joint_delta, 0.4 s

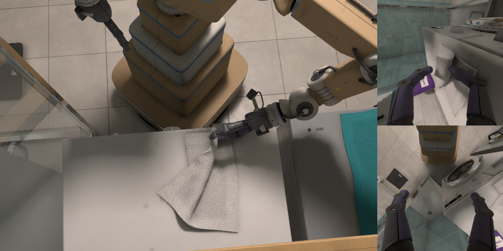R joints 122 -14 -92 90 -80 30 106, 283 26 1068, 0 0 -100, 0 100 0, 126, tips 0 -74 146, 0 74 147. L joints 43 94 -126 117 46 16 50, 277 387 902, 77 -49 -40, -30 27 -91, 32, tips 0 26 146, 0 -23 146. Torso joints 523. Camera 495 472 1935, -18 -15 -97, -65 76 0

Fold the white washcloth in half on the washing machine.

L517594591583307418469508t500503500i500495500
